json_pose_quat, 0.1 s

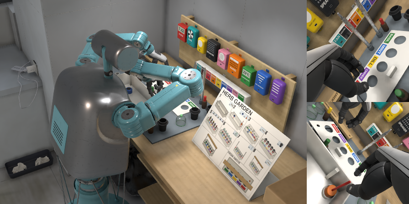R 403 65 144, 7 -3 -100, 96 26 6, 13, tips 15 27 124, 15 67 126, 7 44 70. L 522 222 147, 0 -1 -100, -94 34 0, 22, tips 15 -28 124, 24 -65 125, 7 -65 125. Base. Camera -426 -1315 1193, 42 71 -57, 86 -50 1
{"right": {"position": [0.403, 0.065, 0.144], "rotation": [0.038, 0.609, 0.792, 0.011], "gripper": 0.013, "thumb": [0.015, 0.027, 0.124], "index": [0.015, 0.067, 0.126], "middle": [0.007, 0.044, 0.070]}, "left": {"position": [0.522, 0.222, 0.147], "rotation": [0.003, 0.574, -0.819, 0.002], "gripper": 0.022, "thumb": [0.015, -0.028, 0.124], "index": [0.024, -0.065, 0.125], "middle": [0.007, -0.065, 0.125]}, "base": [0.000, 0.000, 0.000]}

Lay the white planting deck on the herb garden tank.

{"right": {"position": [0.423, 0.048, 0.176], "rotation": [0.033, 0.609, 0.792, 0.010], "gripper": 0.015, "thumb": [0.015, 0.026, 0.124], "middle": [0.007, 0.044, 0.072]}, "left": {"position": [0.523, 0.208, 0.132], "rotation": [-0.002, 0.605, -0.796, 0.000], "gripper": 0.019, "thumb": [0.015, -0.031, 0.124], "index": [0.024, -0.063, 0.125], "middle": [0.007, -0.063, 0.125]}}
